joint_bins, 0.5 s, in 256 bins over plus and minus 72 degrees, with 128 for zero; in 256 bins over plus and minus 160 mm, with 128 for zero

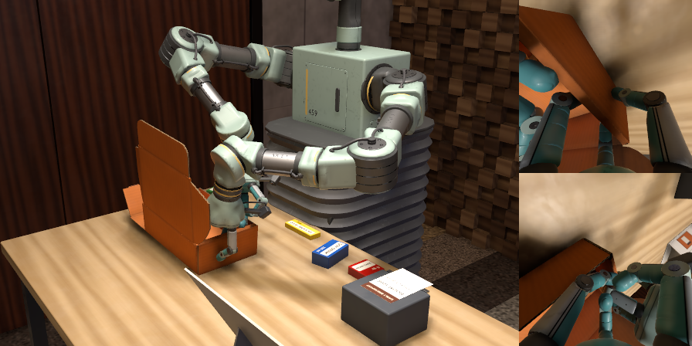R joints 107 5 -126 113 -142 36 -94, 452 119 73, 28 52 -81, 66 51 56, 20, tips 0 16 135, 17 9 108, -16 10 108. L joints 78 36 -86 95 111 -89 -4, 530 123 40, 6 -24 -97, -1 97 -25, 11, tips 0 18 144, 10 -6 141, -8 -5 141. Torso joints 297. Base. Camera 1166 1147 657, -56 -76 -34, -80 60 -1

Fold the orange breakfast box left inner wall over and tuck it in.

128 128 128 128 128 128 128 44 128 118 131 128 128 128 128 128 128 128 128 128 128 128 128 128 0 128 128 128 128 128 128 128 128 128 128 128 128 128
